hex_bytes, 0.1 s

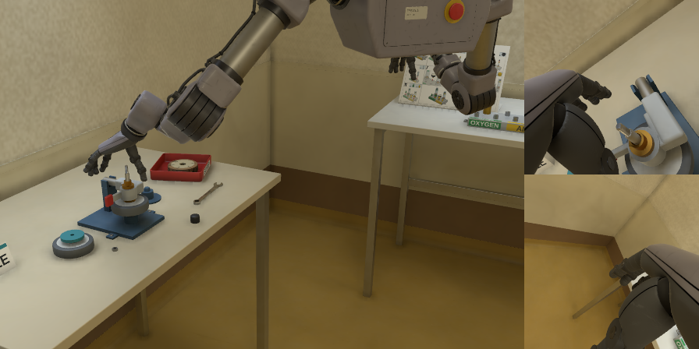R 451 412 1909, 0 100 0, -33 0 94, 96, tips 15 -12 123, 26 105 124, 5 106 125, -16 106 122, -40 102 103. L -370 583 1462, -2 100 2, 93 2 -38, 96, tips 15 22 118, 27 -114 121, 5 -117 119, -17 -117 116, -42 -111 96. Base. Camera 737, 0 37 93, 100 0 0

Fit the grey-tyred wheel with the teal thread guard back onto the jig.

8008008008008008000008008008008008008008008008008008008008008008007017AC8637F87FA7DD000800800800800800800800800800800800800800800800800800800
